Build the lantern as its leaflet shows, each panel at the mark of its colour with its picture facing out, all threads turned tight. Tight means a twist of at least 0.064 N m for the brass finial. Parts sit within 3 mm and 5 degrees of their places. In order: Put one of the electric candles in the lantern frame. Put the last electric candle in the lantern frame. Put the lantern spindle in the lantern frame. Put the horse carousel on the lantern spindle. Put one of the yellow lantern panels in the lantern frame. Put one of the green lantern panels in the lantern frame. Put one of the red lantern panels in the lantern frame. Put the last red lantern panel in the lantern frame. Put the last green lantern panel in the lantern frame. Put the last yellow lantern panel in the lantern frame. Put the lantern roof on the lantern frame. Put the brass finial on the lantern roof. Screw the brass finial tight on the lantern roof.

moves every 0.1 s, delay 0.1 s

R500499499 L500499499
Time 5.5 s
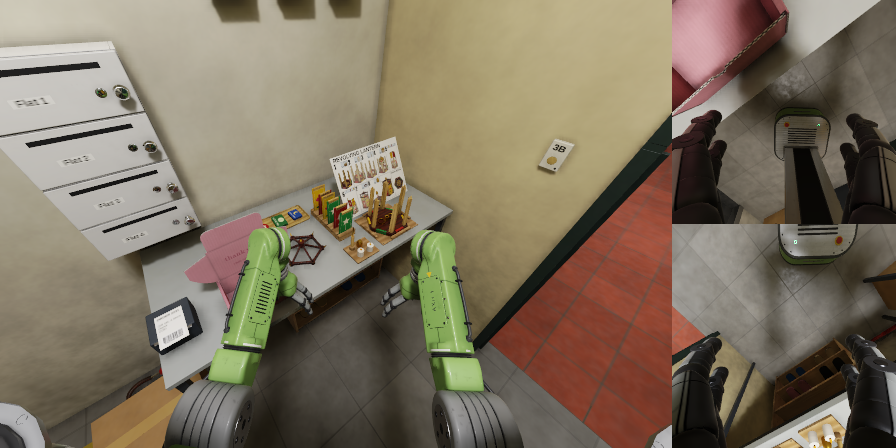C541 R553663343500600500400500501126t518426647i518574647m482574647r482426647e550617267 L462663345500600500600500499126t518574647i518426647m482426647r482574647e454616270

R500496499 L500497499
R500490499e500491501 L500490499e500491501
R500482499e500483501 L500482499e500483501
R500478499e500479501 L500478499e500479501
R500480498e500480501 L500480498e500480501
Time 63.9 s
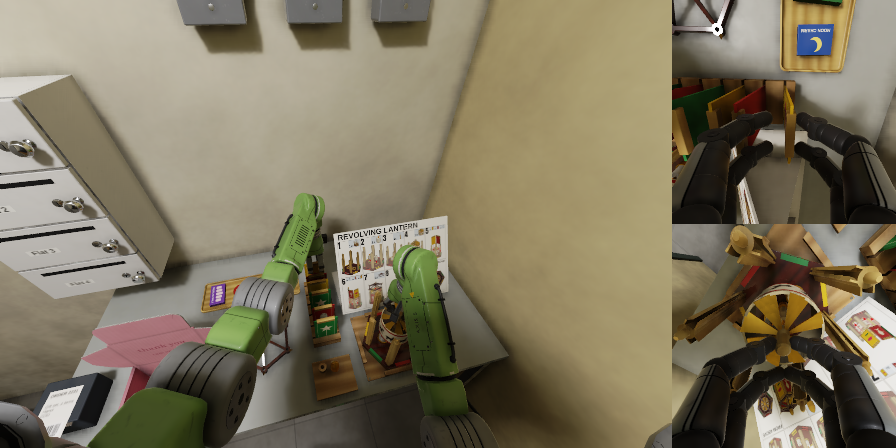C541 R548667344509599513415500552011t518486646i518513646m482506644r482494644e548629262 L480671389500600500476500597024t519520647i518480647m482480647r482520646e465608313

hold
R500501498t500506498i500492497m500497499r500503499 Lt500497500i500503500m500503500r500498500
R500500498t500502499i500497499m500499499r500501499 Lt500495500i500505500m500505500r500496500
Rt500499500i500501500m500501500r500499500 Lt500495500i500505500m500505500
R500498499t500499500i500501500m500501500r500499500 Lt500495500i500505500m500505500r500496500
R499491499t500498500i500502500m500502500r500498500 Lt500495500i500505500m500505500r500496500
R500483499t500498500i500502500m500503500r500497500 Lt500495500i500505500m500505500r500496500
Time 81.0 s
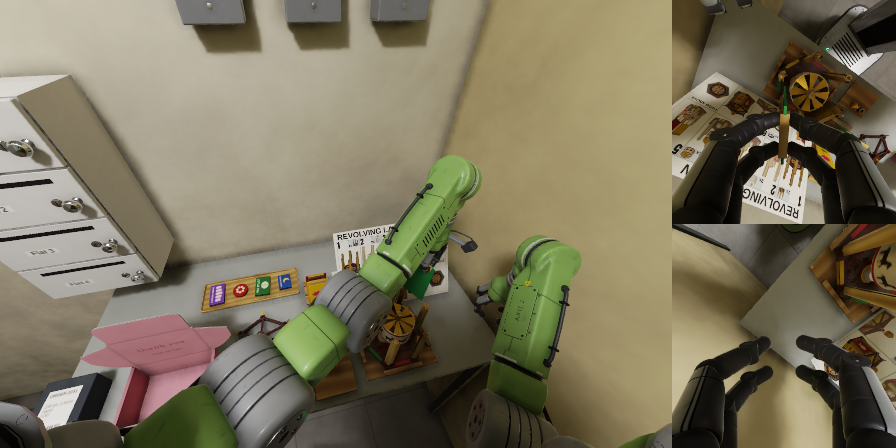C541 R603653335507599512413500550026t518479647i518521647m482520646r482479646e563619265 L556625353500600500428500431004t519510646i518490646m482489645r482509646e506589300

L502509497
L499510498
L498511498
L498515498
L498519498
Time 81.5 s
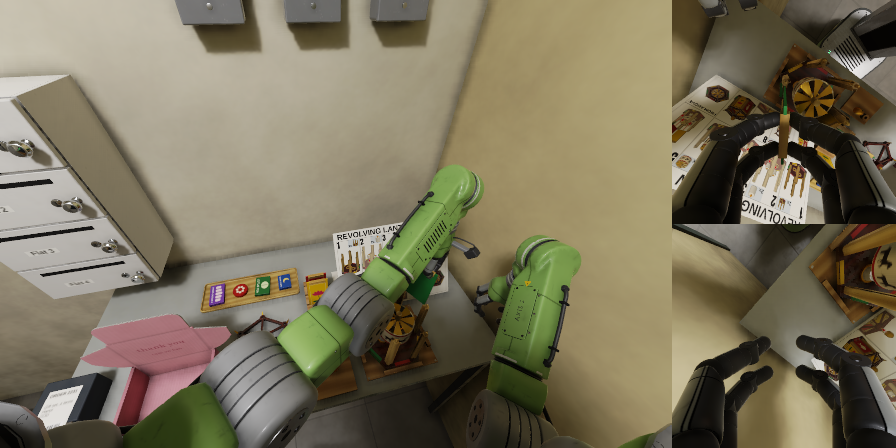C541 R603653335506599512413500550026t518479647i518521647m482520646r482479646e563619265 L558631353500600500429500430004t519510646i518490646m482489645r482509646e506591300

L498528498
L498535498
L498539498
L498540499
L498539499
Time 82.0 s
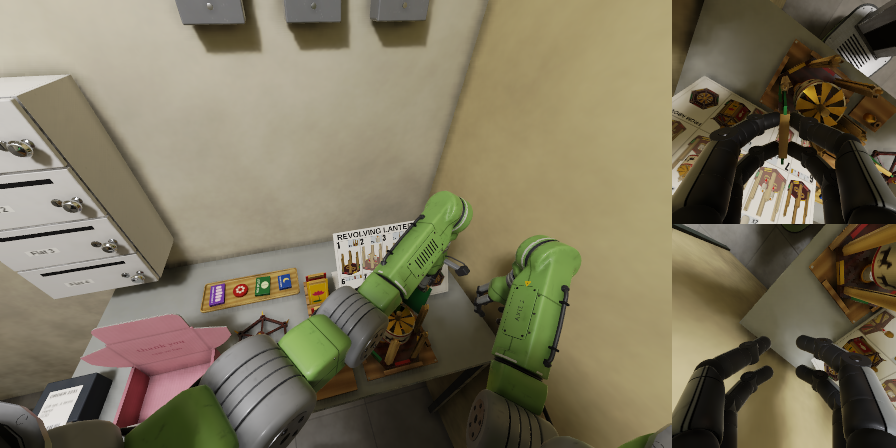C541 R603653335506599512413500550026t518479647i518521647m482520646r482479646e563619265 L558648353500600500429500430004t519510646i518490646m482489645r482509646e505598298

L498536498
L498527498
L499518498
L498512499
L498508499
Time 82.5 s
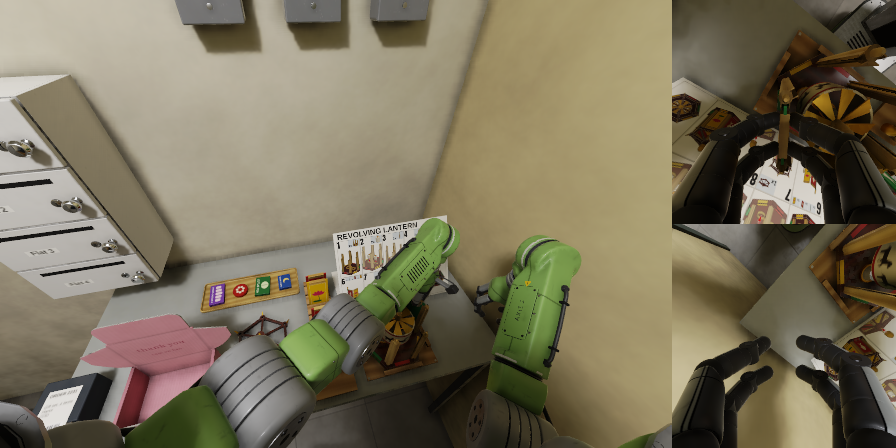C541 R603653335507599512413500550026t518479647i518521647m482520646r482479646e563619265 L558665352500600500429500430004t519510646i518490646m482489645r482509646e504602297

L498504498
Lr500471483
hold
hold
Lt500489495i500516492m500515493r500484493
L499499499t500501500i500501500m500501500r500499500
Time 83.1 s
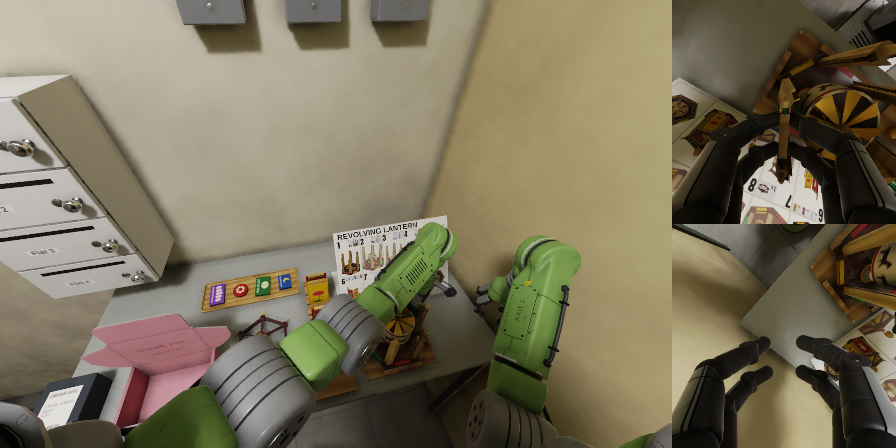C541 R603653335507599512413500550026t518479647i518521647m482520646r482479646e563619265 L558667353501600500429500430004t519510646i518490646m482489645r482509646e504602297

Li500499500m500499500r500501500
L498497498t500501500i500499500m500499500r500501500
L498490498t500501500i500498500m500498500r500501500
L497482499500499500500t500502500i500498500m500498500r500502500
L490475501500496500500t500507500i500492500m500493500r500508500
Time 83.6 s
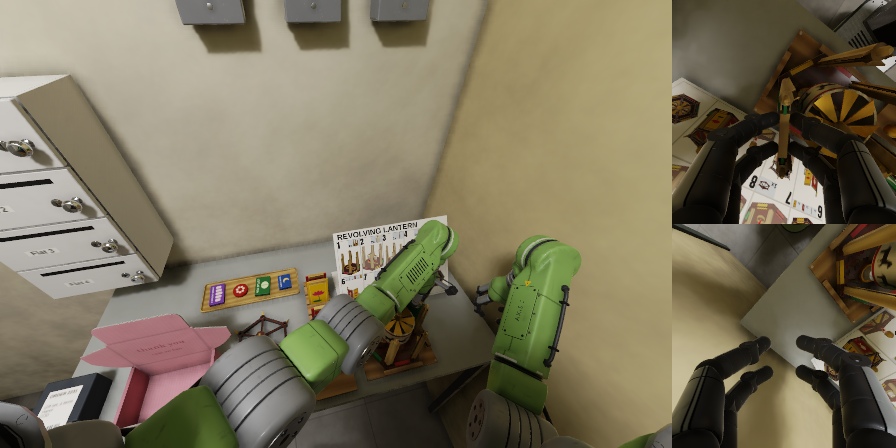C541 R603653335506599512413500550026t518479647i518521647m482520646r482479646e563619265 L558665353500600500429500430010t519513646i518487647m482486646r482512647e504602297

L480473504500493500500i500493500m500494500
L468482509500489500500
L458493513500485500500
L451498515499482501500
L449499515499481501500
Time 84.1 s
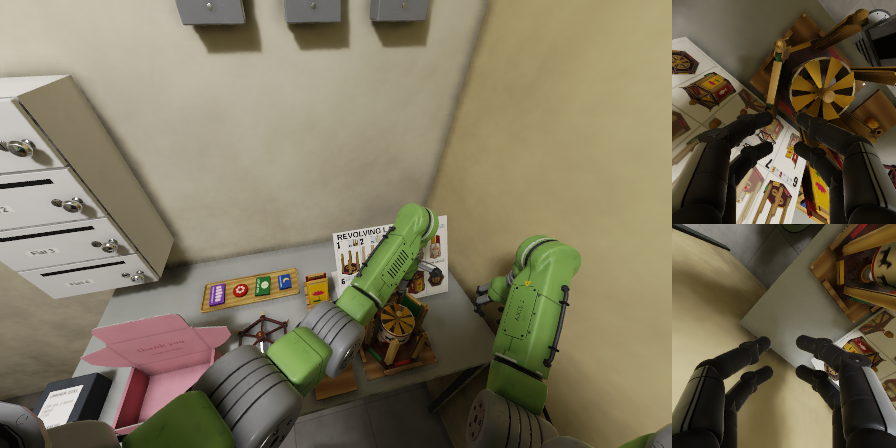C541 R603653335506599512413500550026t518479647i518521647m482520646r482479646e563619265 L543656358501600501444501417023t519519646i518480647m482480646r482519647e496609298

L448501516500481501500
L448502516500481501500
L448502516500480501500
L449503515499480501500
L450504515499481500500
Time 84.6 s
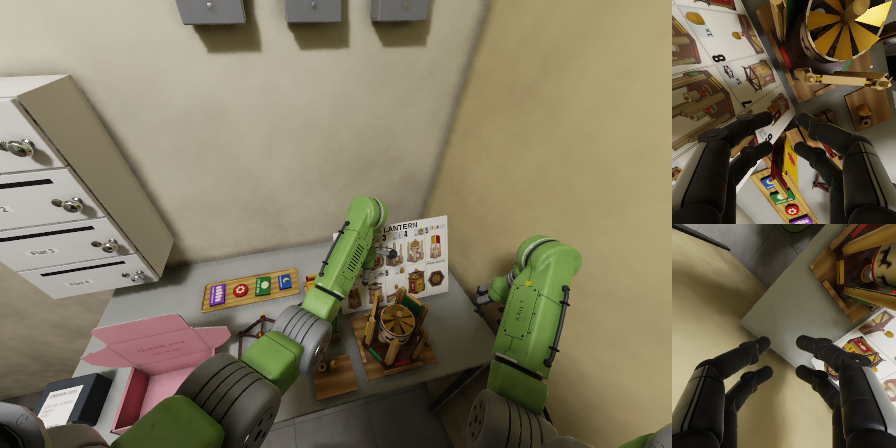C541 R603653335506599512413500550026t518479647i518521647m482520646r482479646e563619265 L515657367500600501479501402023t519520646i518480647m482480646r482520647e482617301

L450504516500481500500
L449505516500482501500
L451504515500482501500
L459503512500484500500
L468503509501488500500
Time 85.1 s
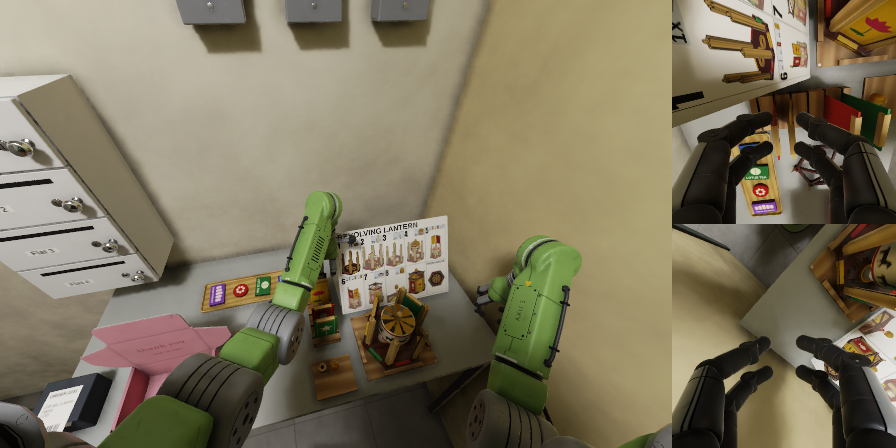C541 R604653335506599512413500550026t518479647i518521647m482520646r482479646e564619265 L489660376500600500514500401023t519520646i518480647m482480646r482520647e469619304

L479506505501493501500
L490509502500496501500
L496505500
L499501499
hold
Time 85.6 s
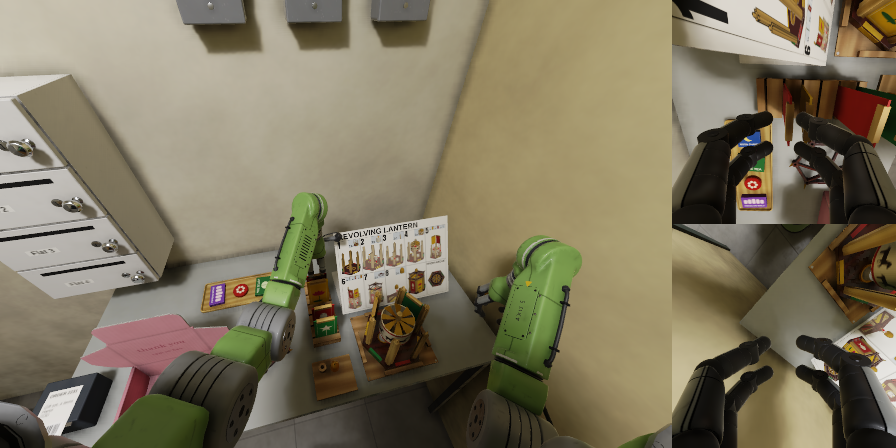C541 R604653335507599512413500550026t518479647i518521647m482520646r482479646e564619265 L481663379500600500524500403023t519520646i518480647m482480646r482520647e465620305

hold
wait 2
L499505498
L499511498
L499512498
L498511499
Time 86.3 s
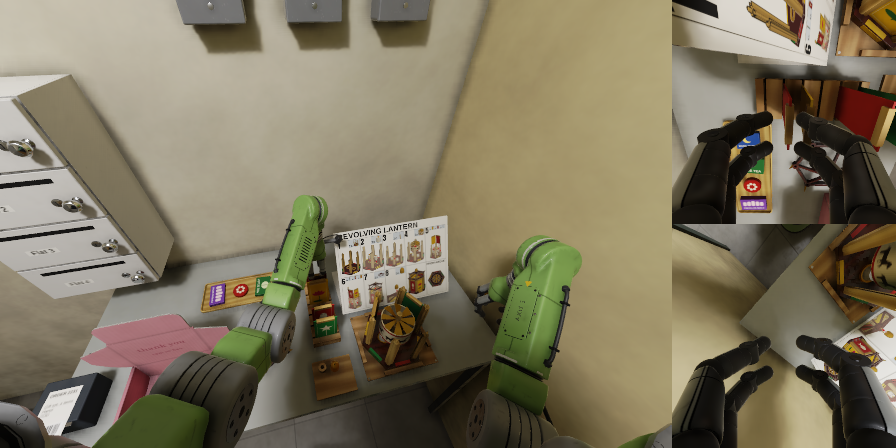C541 R604653335507599512413500550026t518479647i518521647m482520646r482479646e564619265 L482666378500600500524500403023t519520646i518480647m482480646r482520647e465620305

L498510499
L499507499
L499503499
hold
hold
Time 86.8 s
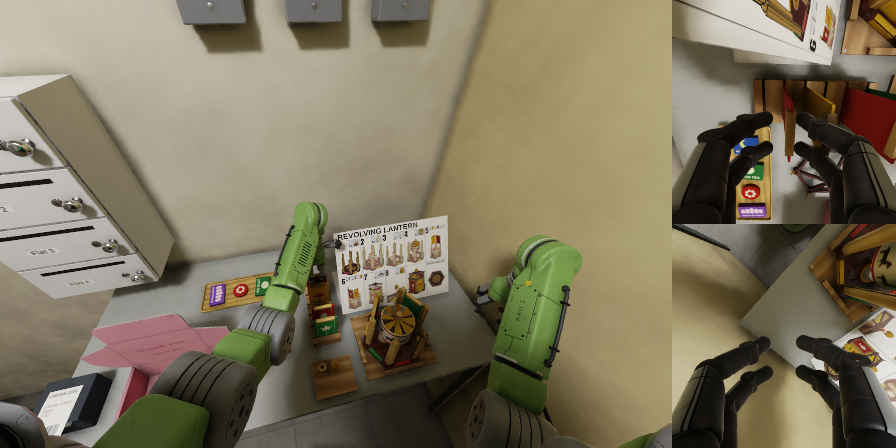C541 R604653335507599512413500550026t518479647i518521647m482520646r482479646e564619265 L481671379500600500524500403023t519520646i518480647m482480646r482520647e465621304

L499499498
Lt500498500i500503500m500502500r500497500
Lt500496500i500505500m500504500r500495500
Li500505500r500495500
Lt500496500i500505500m500504500r500495500
Lt500496500i500505500m500504500r500495500
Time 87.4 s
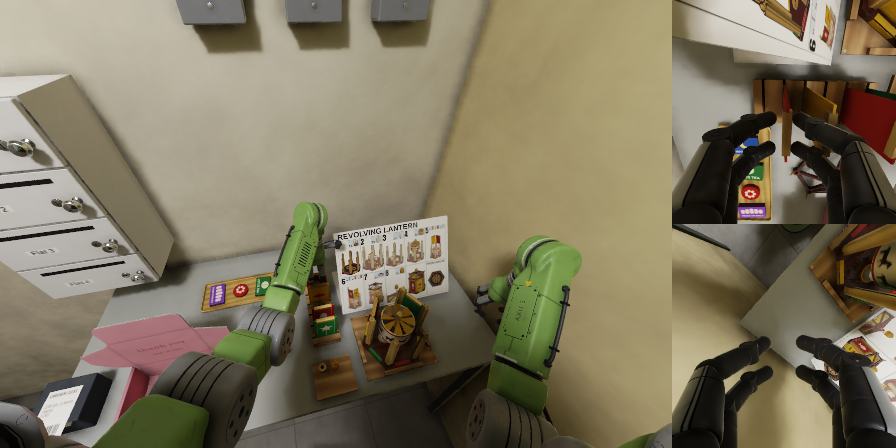C541 R604653335507599512413500550026t518479647i518521647m482520646r482479646e564619265 L481671378500600500524500403015t519516646i518485647m482484646r482515647e465622304

Lt500496500i500505500m500504500r500495500
Lt500496500i500505500m500504500r500495500
Lt500496501i500501500m500504501r500495500
Lt500497499i500506498m500504499r500494498
Lt500489495i500519491m500517492r500483491
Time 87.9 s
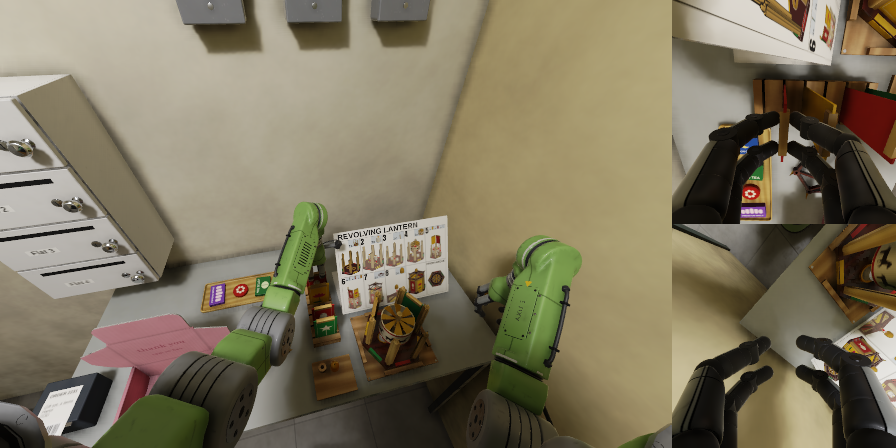C541 R604653335507599512413500550026t518479647i518521647m482520646r482479646e564619265 L481671378500600500524500403007t519511647i518488647m482487647r482510647e465621304

Lt500482490i500530483m500528484r500472484
Lt500479488i500532480m500531481r500469480
L499498499i500531481m500529482r500470481
L499490499m500529483r500470482
L499480498t500481489
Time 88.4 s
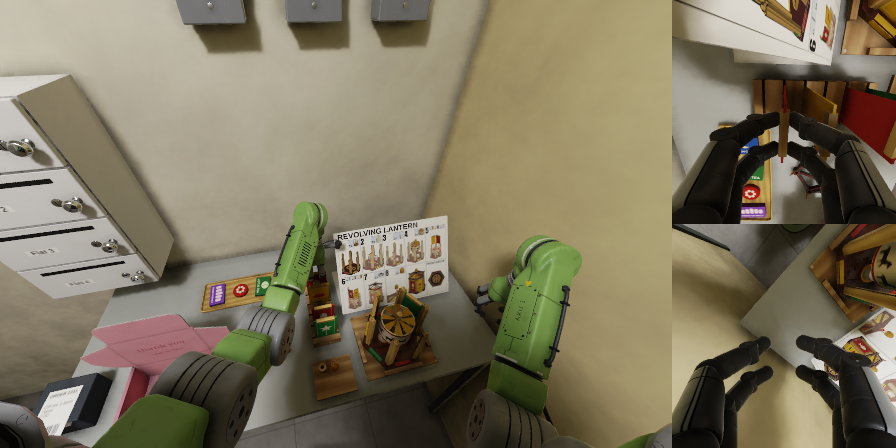C541 R604653335507599512413500550026t518479647i518521647m482520646r482479646e564619265 L481670378500600500524500403004t519510646i518490646m482489646r482509646e465621304

L499469498
L500463499
L500467499
L500474499
L500478499
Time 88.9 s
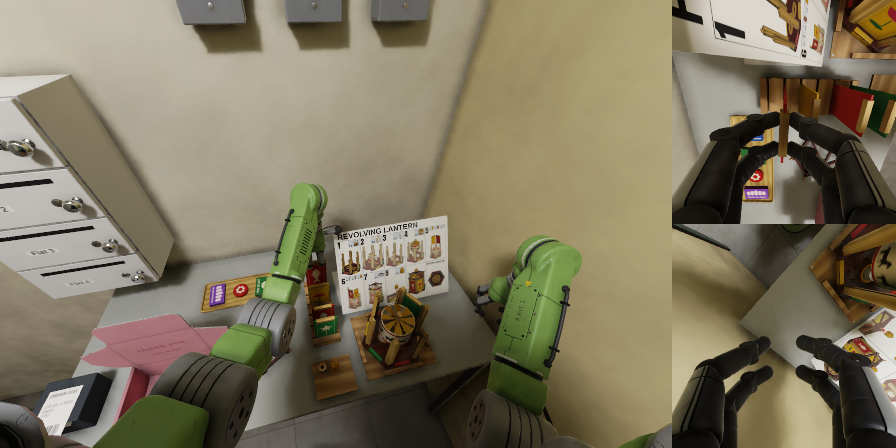C541 R604653335506599512413500550026t518479647i518521647m482520646r482479646e564619265 L482654378500600500524500403004t519510645i518490646m482489646r482509646e465618307

L500478499
L499478498
L499470498
L500459498
L504454497500504500500
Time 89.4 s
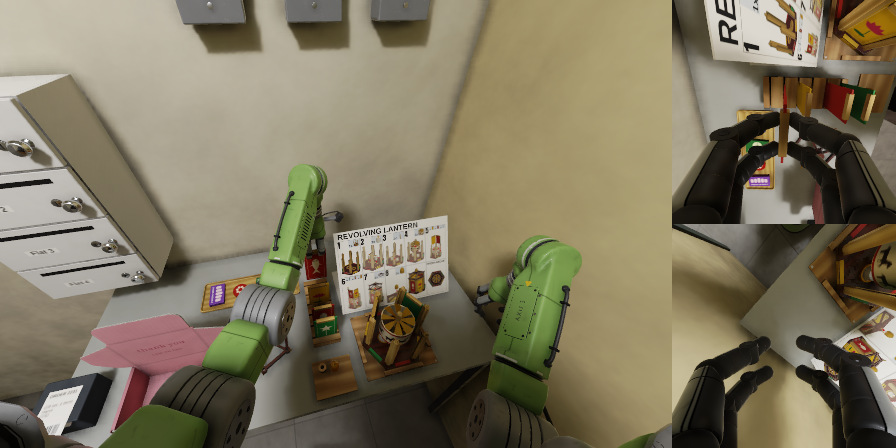C541 R604653335506599512413500550026t518479647i518521647m482520646r482479646e564619265 L482640378500600500524500403004t519510645i518490646m482489646r482509646e466608308

L509458495500513500500
L514469494500521500500
L518484493500527500500
L520496492500531500500
L520500491500532500500
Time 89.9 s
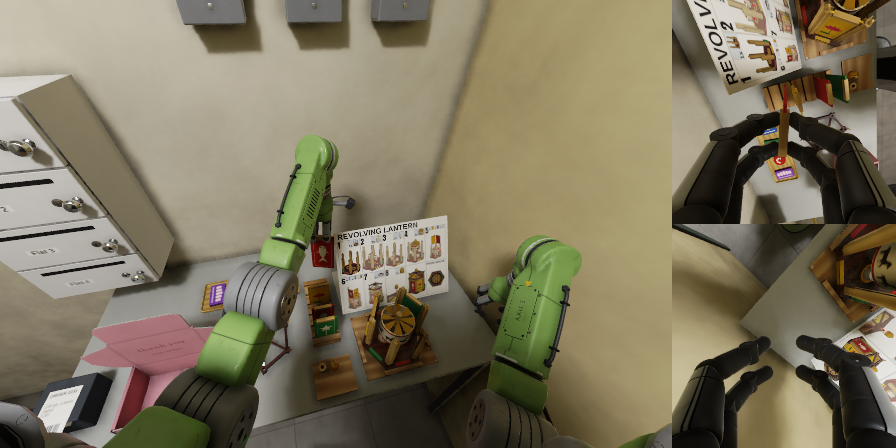C541 R604653335507599512413500550026t518479647i518521647m482520646r482479646e563619265 L489625376500600500488500401004t519510645i518490646m482489646r482509646e469590307

L521499490500532500500
L520499490500531500500
L520499490500531499500
L520499491499532499500
L520499491500532500500
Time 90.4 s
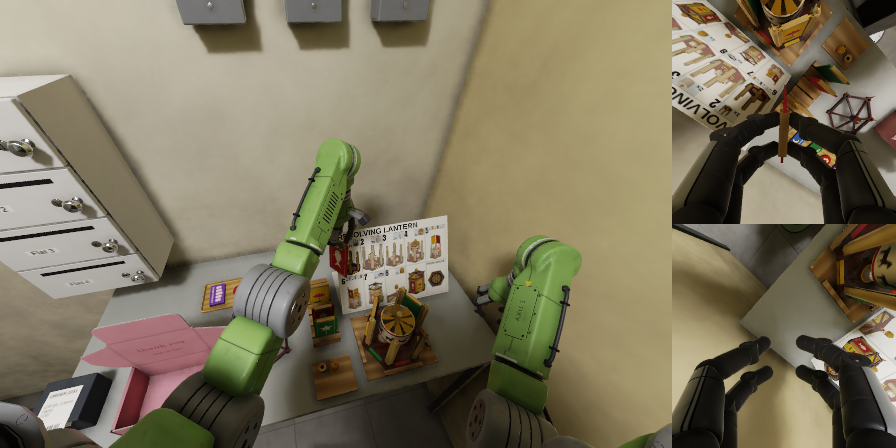C541 R604653335507599512413500550026t518479647i518521647m482520646r482479646e563619265 L502625372500600500433500426004t519510645i518490646m482489646r482509646e474588304

L520499491500531500500
L520499491500531500500
Re501501501 L520499491500531500500e509487495
L519500490500531500500
L520499490500531499500
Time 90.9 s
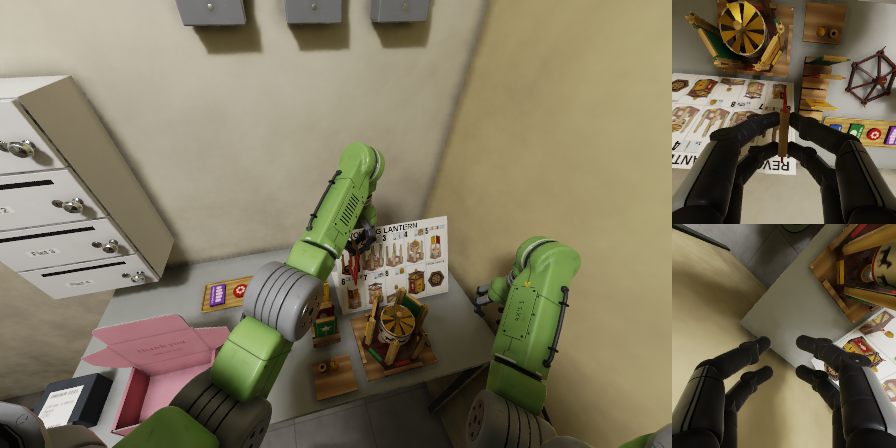C541 R604653335506599512413500550026t518479647i518521647m482520646r482479646e563620265 L513626368499600500403499477004t519510645i518490646m482489646r482509646e479585301

L520499491500531499500e511501499
L520499491501532500500
L520499491501532500500
L519499491500531500500e511497499
L519499491500531500500e512500499
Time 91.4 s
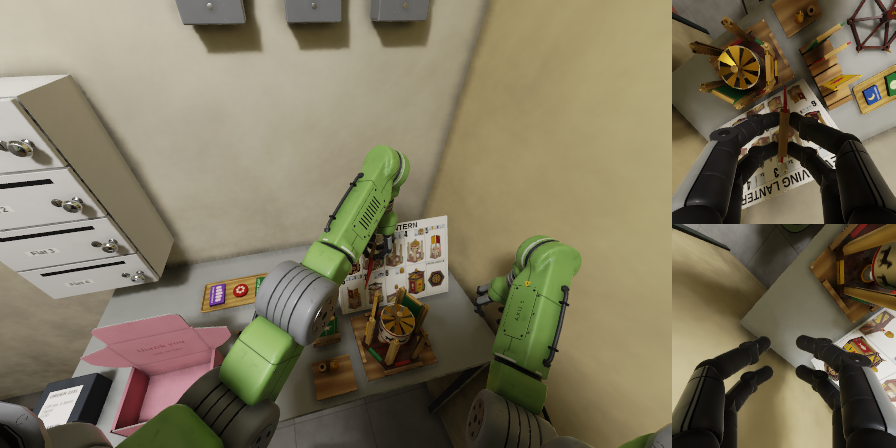C541 R604653335507599512413500550026t518479647i518521647m482520646r482479646e563619265 L525625363500600501407500537004t519510645i518490646m482489646r482509646e485582299

L520499491500532499500e511498500
L520499490500532499500e512498500
L520499490500531500500e512498499
L519499491500530500500e512497500
L518499492500529499500e511499500
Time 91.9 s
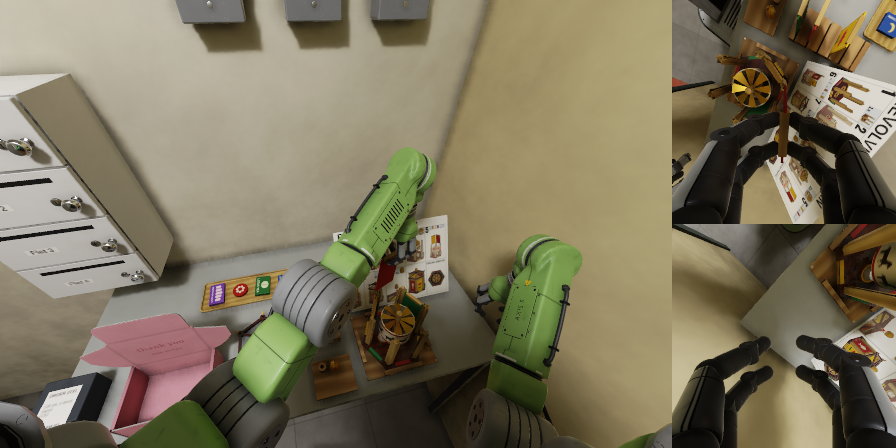C541 R603652335507599512413500550026t518479647i518521647m482520646r482479646e563619265 L537624359500600500445500583004t519510645i518490646m482489646r482509646e492580298

Re500497500 L515499493501524499500e509500500
L510499494501517500500
L505498496500510499500
L501500497500504499500
hold
